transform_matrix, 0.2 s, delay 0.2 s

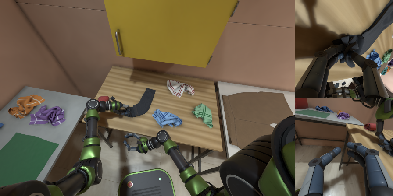R 367 80 800, 48 85 -21, 87 -42 26, 14, tips 0 -16 145, 12 15 147, -12 15 147. L 567 68 806, 9 -53 -84, 15 -83 54, 2, tips 0 14 146, 12 -6 147, -12 -5 148. Base. Head -9 54. Camera 105 -11 1595, 57 -9 -81, -15 -99 0
right matrix: -0.131 0.869 0.476 0.367 0.305 -0.422 0.854 0.080 0.943 0.257 -0.210 0.800; gripper: 0.014; thumb: 0.000 -0.016 0.145; index: 0.012 0.015 0.147; middle: -0.012 0.015 0.147
left matrix: 0.985 0.147 0.087 0.567 0.170 -0.829 -0.532 0.068 -0.006 0.539 -0.842 0.806; gripper: 0.002; thumb: 0.000 0.014 0.146; index: 0.012 -0.006 0.147; middle: -0.012 -0.005 0.148
base: 0.000 0.000 0.000
head: -0.152 0.951

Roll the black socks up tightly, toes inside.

right matrix: -0.131 0.869 0.476 0.367 0.304 -0.422 0.854 0.080 0.944 0.257 -0.209 0.800; thumb: 0.000 -0.017 0.146
left matrix: 0.985 0.155 0.070 0.564 0.170 -0.898 -0.405 0.080 0.000 0.411 -0.912 0.818; gripper: 0.000; thumb: 0.000 0.000 0.141; index: 0.012 0.004 0.142; middle: -0.012 0.007 0.143
head: -0.152 0.949
